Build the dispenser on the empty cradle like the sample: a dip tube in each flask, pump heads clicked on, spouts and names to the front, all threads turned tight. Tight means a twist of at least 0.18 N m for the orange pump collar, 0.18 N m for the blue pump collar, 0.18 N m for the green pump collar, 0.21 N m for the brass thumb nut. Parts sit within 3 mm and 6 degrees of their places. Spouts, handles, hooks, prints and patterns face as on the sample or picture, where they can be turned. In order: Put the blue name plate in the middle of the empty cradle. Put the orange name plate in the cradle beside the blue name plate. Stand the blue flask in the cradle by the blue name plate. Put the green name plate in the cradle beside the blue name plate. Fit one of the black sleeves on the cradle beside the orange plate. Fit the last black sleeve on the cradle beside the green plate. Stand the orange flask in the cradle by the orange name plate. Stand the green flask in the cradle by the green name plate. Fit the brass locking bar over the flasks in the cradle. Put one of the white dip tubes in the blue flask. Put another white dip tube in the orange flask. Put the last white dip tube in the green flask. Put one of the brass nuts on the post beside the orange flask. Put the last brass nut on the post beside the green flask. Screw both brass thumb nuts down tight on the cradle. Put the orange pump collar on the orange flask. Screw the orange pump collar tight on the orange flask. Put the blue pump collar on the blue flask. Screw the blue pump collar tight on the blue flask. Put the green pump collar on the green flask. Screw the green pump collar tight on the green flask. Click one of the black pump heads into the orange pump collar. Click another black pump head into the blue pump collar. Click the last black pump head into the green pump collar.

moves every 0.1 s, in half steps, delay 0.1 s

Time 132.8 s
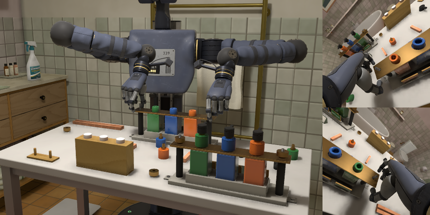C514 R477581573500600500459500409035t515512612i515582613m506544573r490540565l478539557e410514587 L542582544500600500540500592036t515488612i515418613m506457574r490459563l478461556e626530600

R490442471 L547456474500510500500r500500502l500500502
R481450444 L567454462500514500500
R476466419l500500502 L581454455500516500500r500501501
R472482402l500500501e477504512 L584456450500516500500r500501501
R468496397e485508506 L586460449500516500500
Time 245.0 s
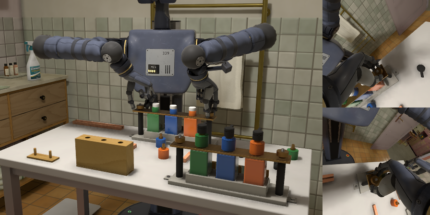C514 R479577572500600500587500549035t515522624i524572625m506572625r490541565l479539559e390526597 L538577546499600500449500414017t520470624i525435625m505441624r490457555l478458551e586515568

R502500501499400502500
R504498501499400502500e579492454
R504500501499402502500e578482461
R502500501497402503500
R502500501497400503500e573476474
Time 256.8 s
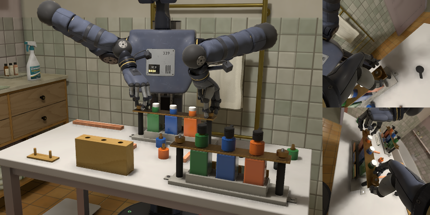C514 R480576572500600500555500417038t515520624i524573625m506574626r490541566l478539559e393495607 L539577546500600500448500414047t515484624i524422625m506422625r490460566l479461559e586515568

R486468499 L489452494500490500500e485464506
R469468493500504500500 L477448487500478500500
R443468484500508500500 L459460474500460500500
R421470477500510500500e447506565 L442478463500444500500
R409474475500510500500 L432498457500432500500
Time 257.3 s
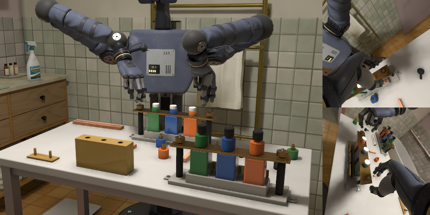C514 R473568570500600499553499415038t515520624i524573625m506574626r490541566l478539560e388493615 L535565543500600499464499407047t515484624i524422625m506422625r490460566l479461559e581508569

R407476475500512500500 L429512455500428500500
R408478474502512501500e448546558 L427526453500426500500
R408480474502512501500e453552552 L429538455500426500500
R409484475502512501500 L430552453499426502500
R418486477499510502500 L431564454497428500500e483552486
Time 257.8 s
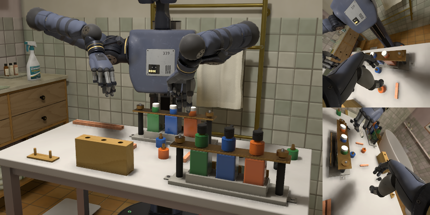C514 R448562563501600500543500410038t515520624i524573625m506574626r490541566l478539560e373503633 L515569530501600501530500405047t515484624i524422625m506422625r490460566l479461559e569514563

R440488482499508502500 L441576462497438500500e490564487
R463492488 L454580471499452502500e492556491
R484496495 L474566481499470502500e495534496
L489548491499486502500
R502500501 L497524497
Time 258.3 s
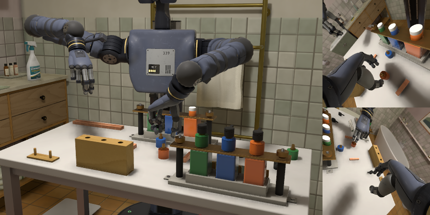C514 R434560559500600500538500408038t515520624i524573625m506574626r490541566l478539560e368508640 L501588521501600501572500431047t515484624i524422625m506422625r490460566l479461559e565527561

hold
hold
hold
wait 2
R498500499
hold
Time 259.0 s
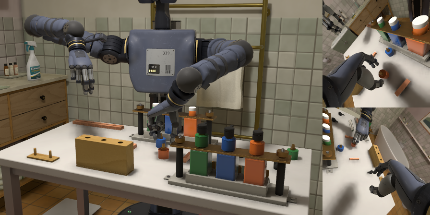C514 R434560559500600500538500408038t515520624i524573625m506574626r490541566l478539560e368508640 L501591521500600500574500432047t515484624i524422625m506422625r490460566l479461559e565529561

hold
hold
L497506500
L496512502500502500500
L494520501
L494526501
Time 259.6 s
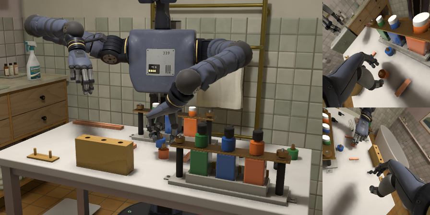C514 R434560559500600500538500408038t515520624i524573625m506574626r490541566l478539560e368508640 L500592521500600500573500432047t515484624i524422625m506422625r490460566l479461559e564530560

L496534502
L500536500
L500530500
L500520500
L500510500
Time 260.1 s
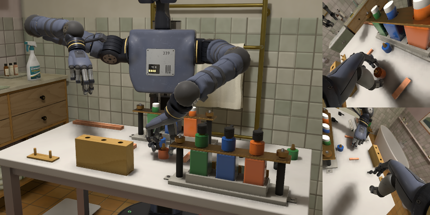C514 R434560559500600500538500408038t515520624i524573625m506574626r490541566l478539560e368508640 L499601521500600500573500432047t515484624i524422625m506422625r490460566l479461559e563535560

hold
hold
Lt500496500i500504500m500504500
Lt500488500i500512500m500512500
hold
Lt500496499i500501500m500502499r500500499
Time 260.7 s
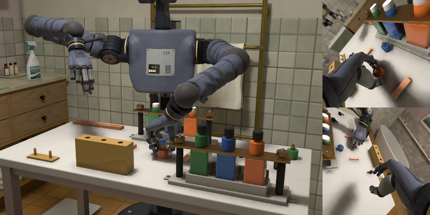C514 R434560559500600500538500408038t515520624i524573625m506574626r490541566l478539560e368508640 L500602521500600500573500432034t515478624i524429625m506429625r490460566l479461559e562536560

Lt501492498i499502499m500501498r500500497l500499498
Lt501487497i499505499m500503498l501500497
L502498501i499507499m500505499r500500497
L500482503i499508499m500506499r500500497l501500498
L500462503499498502500t501489497i499509498m500507498l500500498e510472500
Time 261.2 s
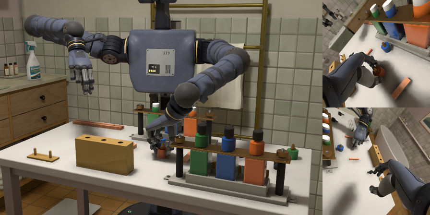C514 R434560559500600500538500408038t515520624i524573625m506574626r490541566l478539560e368508640 L500601521500600500573500432028t515473624i524430625m506431625r491460563l479461557e563536560

L503436505499484502500t501488497r500500497l500500498e533454504
L510416510500468500500r500500497l500500498e560442512
L517414517500450500500e580436522
L521426522500436500500r499499497l500499498e590434532
L519442524500428500500e588438541
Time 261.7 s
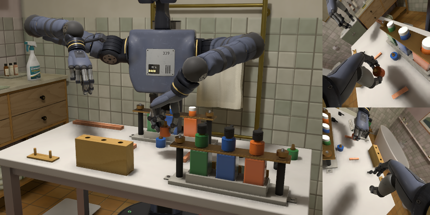C514 R434560559500600500538500408038t515520624i524573625m506574626r490541566l478539560e368508640 L502582524500600499590499455028t515474624i524431625m506432624r491460559l479461554e575523563

L519452524502426501500e577438545
L519462524502428501500r500499499l500499499e562434548
L519468524500428500500e549434550
L518472525500426500500e535432552
L518474525502426501500r500499499l500499499e511414553
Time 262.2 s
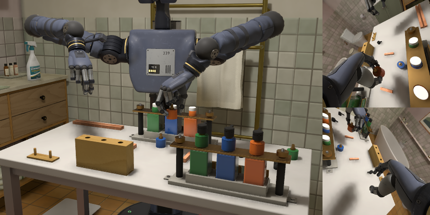C514 R434560559500600500538500408038t515520624i524573625m506574626r490541566l478539560e368508640 L508571530501600499597500522028t515474624i524431625m506432624r490459557l478459552e594505575

L517478524502428501500e478388559
L517482524500430500500e445376564
L516484521500436500500r499498499e449406554
L515486517502444501500e471446536
L516490515502446501500e484470523
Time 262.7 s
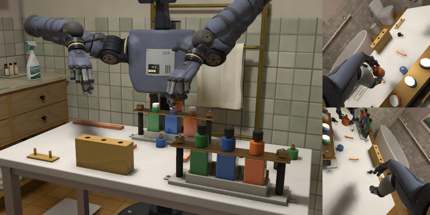C514 R433560559500600500538500408038t515520624i524573625m506574626r490541566l478539560e368508640 L512566536500600499565501576028t515474624i524431625m506432624r490457556l478458551e588479591

L520490516500438500500e491486514
L519490521500430500500e499500502
L518490522500426500500e500510487
L518492522500426500500e495516478
R500500500 L518494522502426501500e487520471
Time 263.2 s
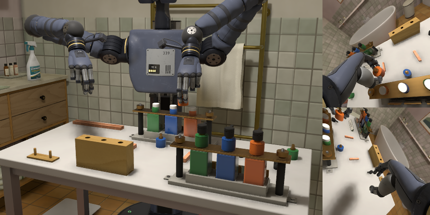C514 R434559559500600500538500408038t515520624i524573625m506574626r490541566l478539560e368508640 L517563542500600499510501600028t515474624i524431625m506432624r489457556l478458551e587476593

L519496524503426500500e481522466
L519498524503426500500e466506475
L519502524501426498500e450490488
L518504525500426500500e447486493
L517506524502428501500e452490492
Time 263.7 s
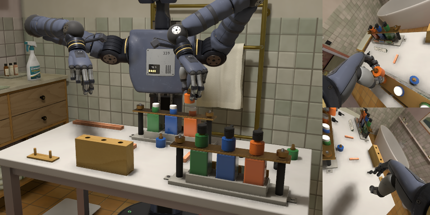C514 R434560559500600500538500408038t515520624i524573625m506574626r490541566l478539560e368508640 L523563548500600499444501583028t515474624i524431625m506432624r489457556l478458551e580478587

L516510518503442500500
L511514512501462498500
L506510505500482500500
hold
hold
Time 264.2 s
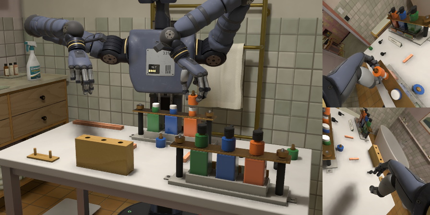C514 R434560559500600500538500408038t515520624i524573625m506574626r490541566l478539560e368508640 L526565551500600499417500556028t515474624i524431625m506432624r489457556l478458551e571477585

L500504503500500500500t501485496i499509498m500507498
L500508503499498502500t501481495i499511497m500509497
L500510503497498503500
L500510503496504502500t502480494
L502508501496526502500i498511497
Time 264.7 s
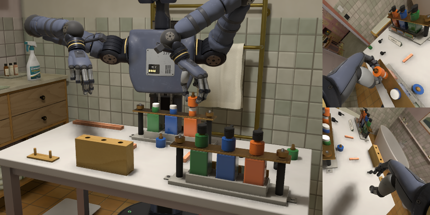C514 R434560559500600500538500408038t515520624i524573625m506574626r490541566l478539560e368508640 L526567552499600498417500555027t515474624i524431625m506433624r489457556l478458551e571477585

L503506503499550502500e553516502
L503506503500562500500e572530500
L503506503500564500500
L500506500502564501500
L498506499502562501500e577544506
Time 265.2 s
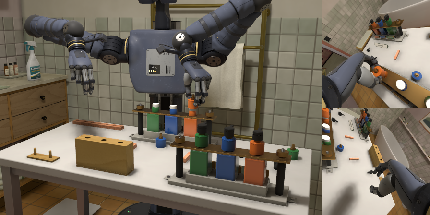C514 R434560559500600500538500408038t515520624i524573625m506574626r490541566l478539560e368508640 L526569552497600498453500588027t515474624i524431625m506433624r489457556l478458551e584482585

L500506497499562502500
L503506497499564502500e583558516
L506506499500564500500e582566520
L507506501500562500500
L503506503499562502500e564556529
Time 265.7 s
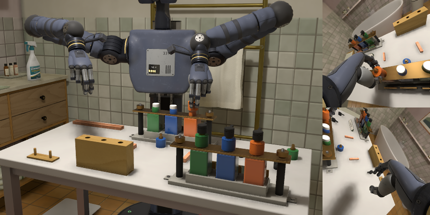C514 R434560559500600500538500408038t515520624i524573625m506574626r490541566l478539560e368508640 L526570552496600501511500599027t515474624i524431625m506433624r489457556l478458551e606496589

L499506502499564502500e555558524
L498506499500564500500
L500510497500564500500
L501512498502564501500
L501512498503562500500
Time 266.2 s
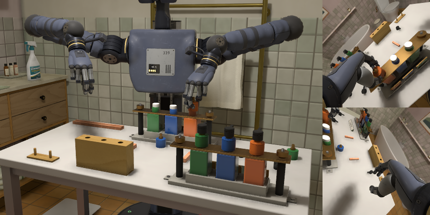C514 R434559559500600499538500408038t515520624i524573625m506574626r490541566l478539560e368508640 L526571552496600502565501576027t516474624i524432625m506434624r489457556l478458551e619509595

L501512498501560498500
L500512500501560498500
L500512500503568500500e493540477
L502512501504578498500e486558463
L500504500501588498500e472554452
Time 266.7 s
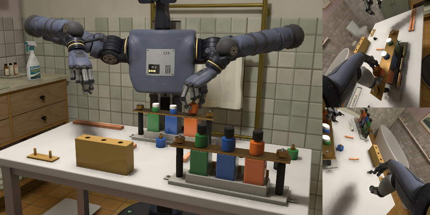C514 R433560559500600500538500407038t515520624i524573625m506574626r490541566l478539560e368508640 L526573551498600504597501526027t516473624i524430625m506433624r489457556l478458551e620516594

L502502501501598498500
R503500500 L502502501501604498500t500482495i499513497
L502502501503606500500e431508436
L502502501503604500500
L502502501501604498500
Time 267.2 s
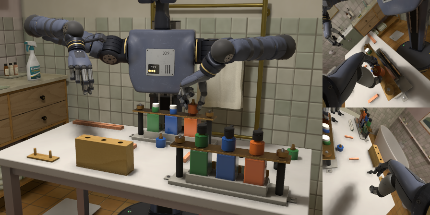C514 R433560559500600500538500407038t515520624i524573625m506574626r490541566l478539560e368508640 L526573551501600504579501439027t515472624i524430625m506432625r489457556l478458551e608525579

L502502501501606498500m499511496e414488451
L502502501500606497500
L502502501500606497500e420486466
R500498500 L502502501500606497500e426464476
L502502501500594497500e432434488
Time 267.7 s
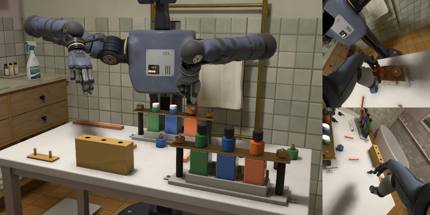C514 R434560559500600500538500408038t515520624i524573625m506574626r490541566l478539560e369508640 L525573551503600501494501400026t514473624i524431625m505432624r489457556l478458551e587524567

L502502501500576497500e446430500
L503502500500550497500t504482495m500510497e463448504
L503502497500522497500
L503502497
hold
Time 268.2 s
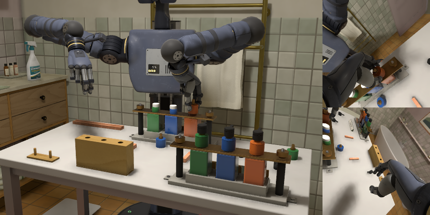C514 R433560559500600499538499408038t515520624i524573625m506574626r490541566l478539560e368508640 L525573551503600499448501415027t515473624i524431625m505433624r489457556l478458551e575510566

hold
R501500498 Lt501490498i499506499m500505499
L503502497498498499500t499500500i500501500m500501500
L503502497498492499500t500502500i500499500m500499500
L503502497500486500500t500503500i500497500m500497500
L503502497500470500500t501503500i500496500m500496500
L501500498498450499500t501503500i500496500e522498508
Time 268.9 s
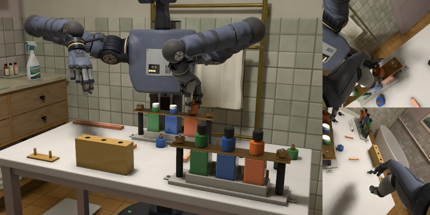C514 R434560559500600500538500408038t515520624i524573625m506574626r490541566l478539560e368508640 L525573551503600499453501412031t514476624i524429625m505431625r489457556l478458551e576511566

L502498501497426500500i500498500m500498500
L500498503496408502500e558496521
L502500501496400502500t500502500r500501502l500501501
L502500501499400502500m501499500r500502504l501502503e575498535
L502498501497400503500t500502500r501504505l501502506
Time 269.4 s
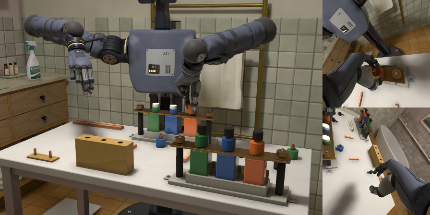C514 R434559559500600500538500408038t515520624i524573625m506574626r490541566l478539560e368508640 L525573551504600498522498402037t515479624i524426626m505427625r489457556l478458551e588511570

L502498501497400503500m501499500r500502506l500500504e585512548
L502498501497398503500r500500504l500501503
L502498501499398502500r500499503l500500502
L502500501499400502500r500500502e557482560
L499500502496402502500r500500502l501500502
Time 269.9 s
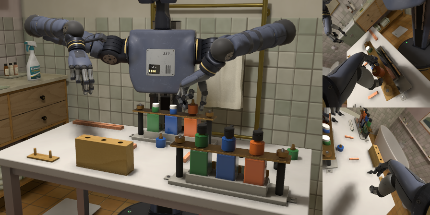C514 R434560559500600500538500408038t515520624i524573625m506574626r490541566l478539560e368508640 L526573551503600500592497462040t515480624i524426626m506426625r490459563l478460557e609512583

L499498502496412502500r500500502e526458550
L499498502499422502500
L500498500500428503500l500500501
L499500502500434503500
L499500502500440500500e480452512
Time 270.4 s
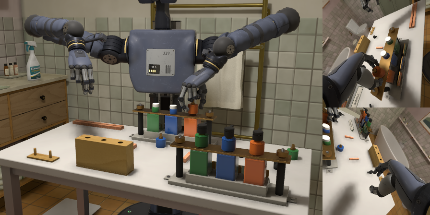C514 R434560559500600500538500408038t515520624i524573625m506574626r490541566l478539560e368508640 L526573551502600500592499540040t515480624i524426626m506426625r490459566l479461559e615500595

L500500500500442500500e490486500
L500500500500436500500e499514486
L501500498500426500500e496530471
L501498496497418500500e483534455
L500498497497410500500e457520445
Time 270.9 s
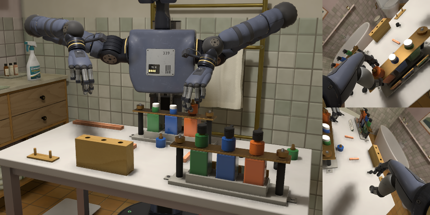C514 R434560559500600500538500408038t515520624i524573625m506574626r490541566l478539560e368508640 L526573552502600501553499585040t515480624i524426626m506426625r490459566l478460559e612498594

L498500499499402502500
L497500500500398500500
L499500502500398500500e395462451
L500500500500398500500
L500500500501402498500e411482466
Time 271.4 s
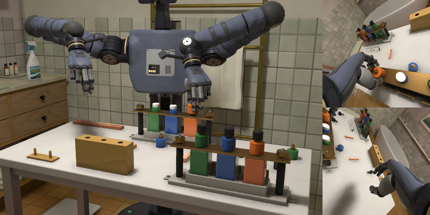C514 R434560559500600500538500408038t515520624i524573625m506574626r490541566l478539560e368508640 L526573551500600500467500594040t515480624i524426626m506426625r490459566l478460559e593496580

L502500501503420500500e430482482
L500500500500442500500
L500500500500468500500
hold
L502500501
